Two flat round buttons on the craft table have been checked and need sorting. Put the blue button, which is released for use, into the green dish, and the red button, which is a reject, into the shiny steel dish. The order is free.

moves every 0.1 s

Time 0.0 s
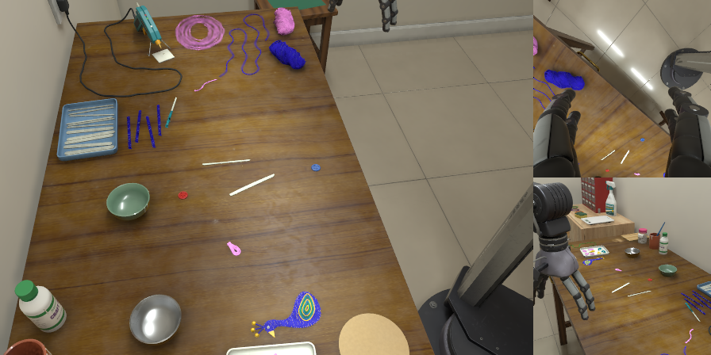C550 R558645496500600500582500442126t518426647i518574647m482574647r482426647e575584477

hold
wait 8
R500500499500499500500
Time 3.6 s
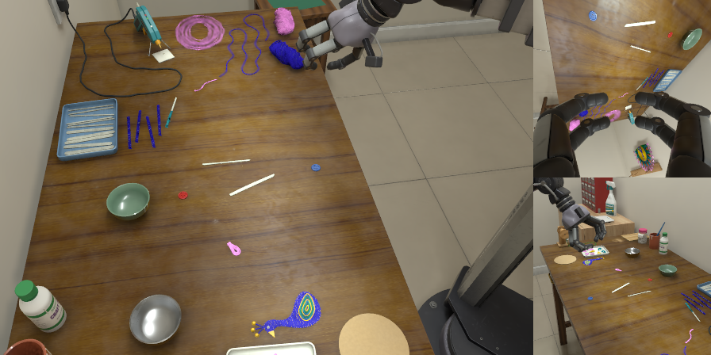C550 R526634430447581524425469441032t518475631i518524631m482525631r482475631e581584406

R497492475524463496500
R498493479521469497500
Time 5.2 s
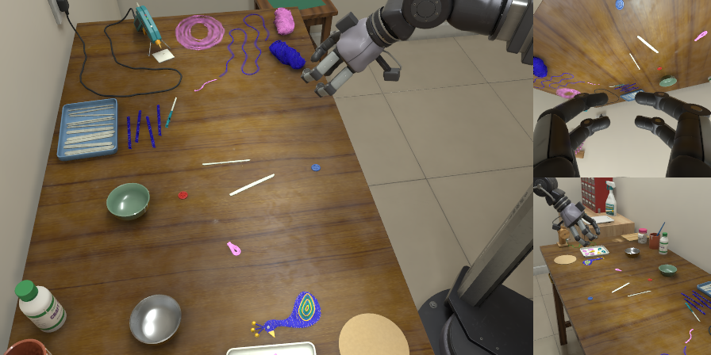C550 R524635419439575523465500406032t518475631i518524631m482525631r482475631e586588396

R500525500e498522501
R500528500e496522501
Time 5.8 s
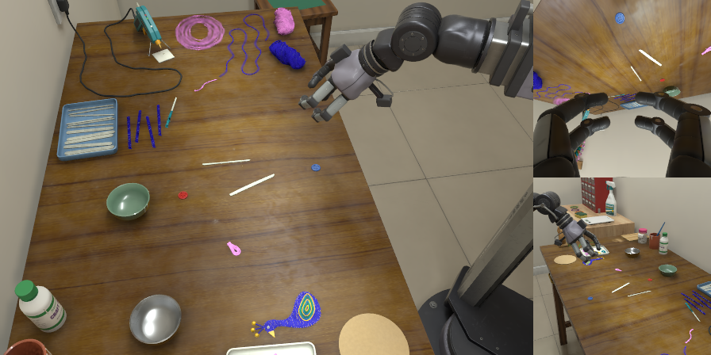C550 R524650419440577523465500406032t518475631i518524631m482525631r482475631e585603397

R500527500e499522500
R500526500e499522500
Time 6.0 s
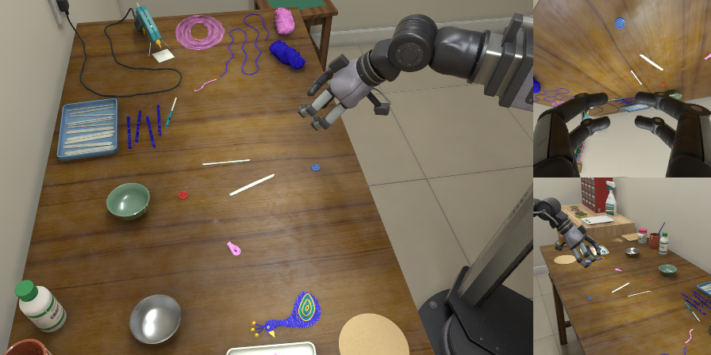C550 R524656419440577523465500406032t518475631i518524631m482525631r482475631e585608397

R500526500e500522500
R500525500e500522500
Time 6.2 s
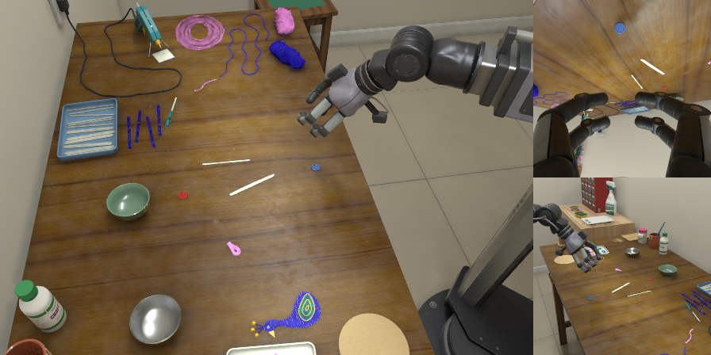C550 R524661419440577523465500406032t518475631i518524631m482525631r482475631e585613397

R500525500e500522500
R500527500e499522500
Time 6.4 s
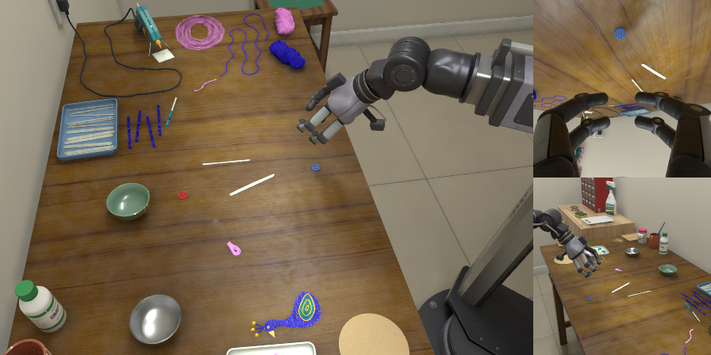C550 R524665419440577523465500406032t518475631i518524631m482525631r482475631e585618397

R500526500e499522500
R500526500e499522500
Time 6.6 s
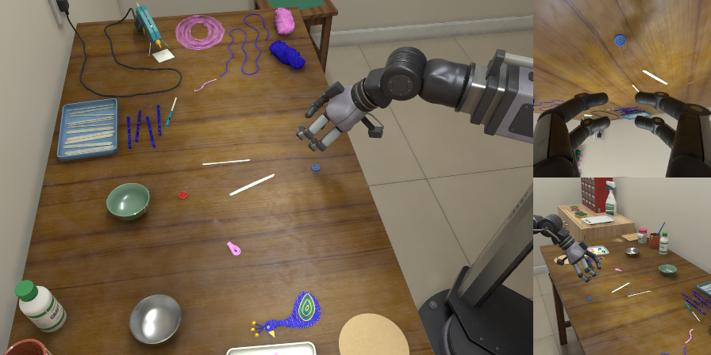C550 R524671419440577523465500406032t518475631i518524631m482525631r482475631e585623397

R500526500e499522500
R500525500e499522500
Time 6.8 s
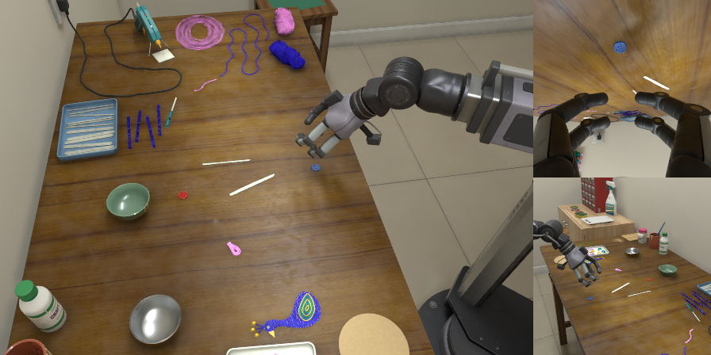C550 R524675419440577523465500406032t518475631i518524631m482525631r482475631e585628397

R500526500e500522500
R500526500e499522500
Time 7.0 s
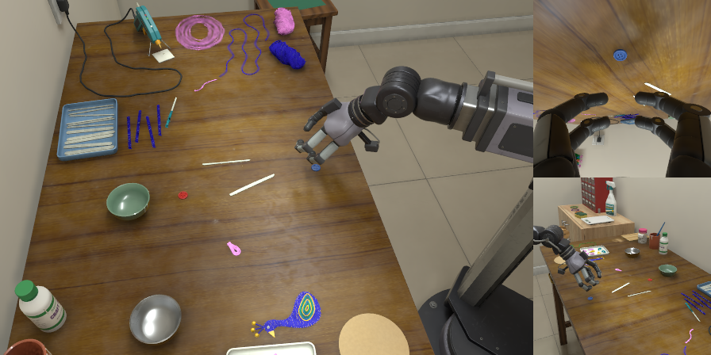C550 R524680419440577523465500406032t518475631i518524631m482525631r482475631e585633397

R500526500e499522500
R500523500e501522499
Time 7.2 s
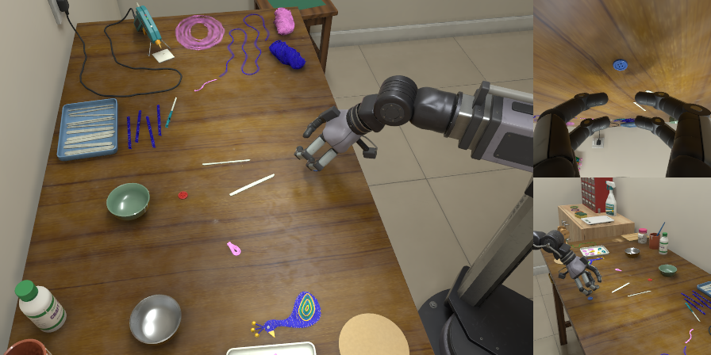C550 R524685419440577523465500406032t518475631i518524631m482525631r482475631e585638397

R500518500e503521499
R500513500e502515499
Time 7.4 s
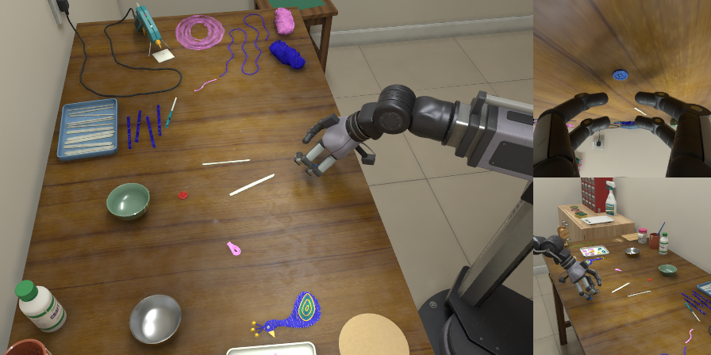C550 R524690419439576523465500406032t518475631i518524631m482525631r482475631e585643396

R500507500e501507500
hold
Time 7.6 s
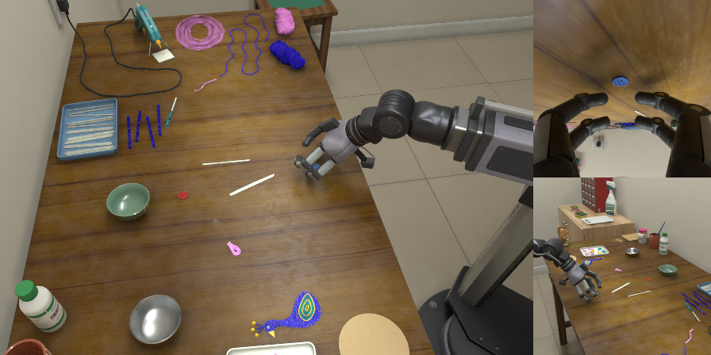C550 R524691419439575523465500406032t518475631i518524631m482525631r482475631e586645396

hold
hold
R501501500500500499500
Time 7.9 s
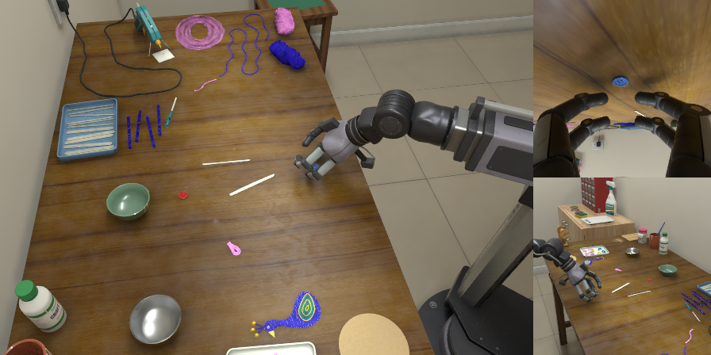C550 R524691419439575523465500406032t518475631i518524631m482525631r482475631e586645396

R502503500499500498500
R503504499499500497500
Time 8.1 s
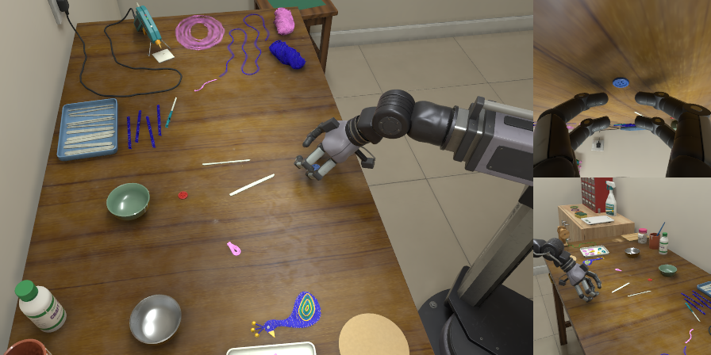C550 R525692419440576523465500406032t518475631i518524631m482525631r482475631e585645397

R503504499499500497500
R503504499499500497500
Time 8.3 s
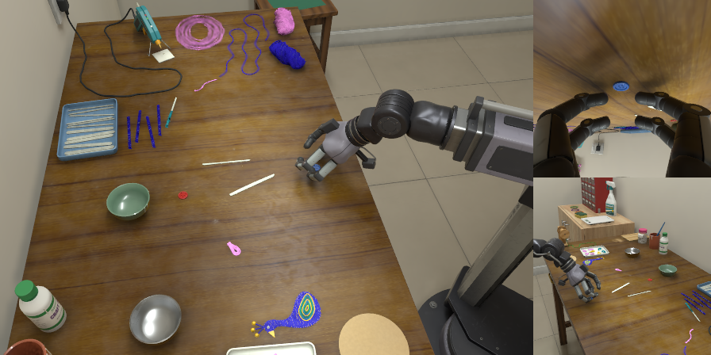C550 R525693419441578522465500406032t518475631i518524631m482525631r482475631e585645397

R502504500499500497500
R502504500499500497500
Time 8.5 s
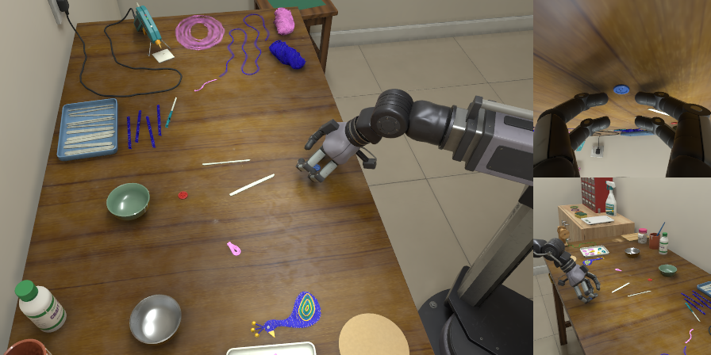C550 R526694419443579522465500406032t518475631i518524631m482525631r482475631e585645397

R501504500498500497500
R501504500498500497500
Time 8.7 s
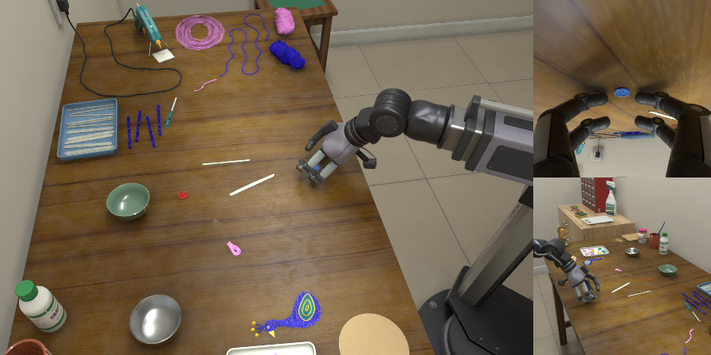C550 R526695419445581521465500406032t518475631i518524631m482525631r482475631e584645397

R500504500499500497500
R500503500499500497500
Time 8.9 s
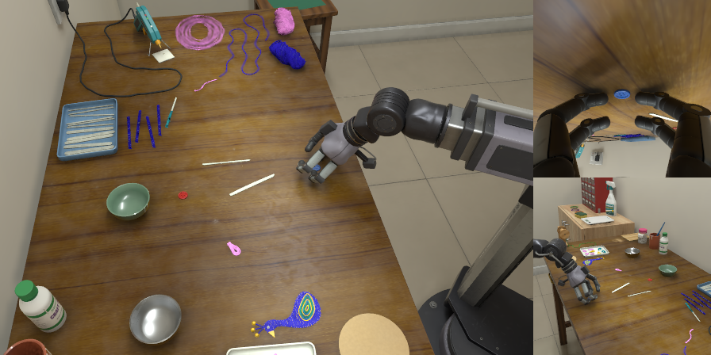C550 R526695419446582520465500406032t518476630i518524630m482525631r482475631e583645398

R500499500500500501500
hold
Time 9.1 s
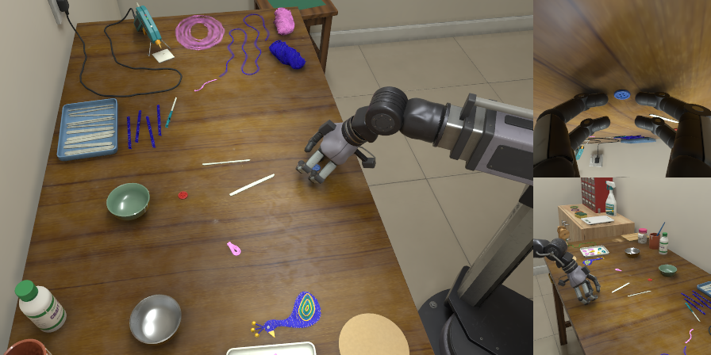C550 R526695419447582520465499406032t518476630i518524630m482525631r482475631e583645398

Rt500500501i500501501
Ri500501501
